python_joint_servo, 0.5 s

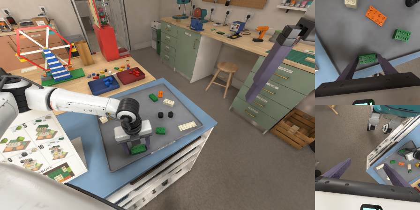R joints 109 36 -73 97 -69 115 -111, 410 -162 1188, 0 0 -100, 0 100 0, 128. L joints 72 51 -97 120 -111 78 108, 361 198 824, 0 0 -100, 60 -80 0, 77. Torso joints 394. Base. Head 20 45. Camera 146 28 1366, 66 24 -71, 34 -94 0
right.servo_j([1.907, 0.620, -1.266, 1.697, -1.203, 2.013, -1.938])
right.gripper.move(0.128)
left.servo_j([1.258, 0.893, -1.687, 2.091, -1.930, 1.359, 1.890])
left.gripper.move(0.077)
torso.move(0.394)
base.move(0.000, 0.000, 0.000)
head.move(0.348, 0.787)

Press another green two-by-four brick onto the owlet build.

left.gripper.move(0.052)
head.move(0.345, 0.786)
